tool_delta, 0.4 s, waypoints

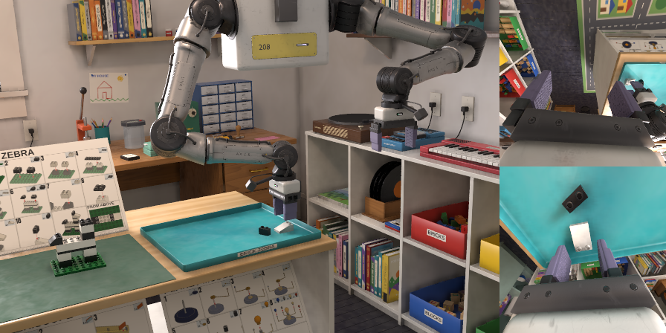R 81 542 1635, 0 100 0, -44 0 90, 46. L 380 340 1584, 0 100 0, -95 0 -31, 94. Base. Camera 1379, -1 24 97, 100 4 0

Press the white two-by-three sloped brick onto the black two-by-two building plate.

R499500535500500497500 L500500500
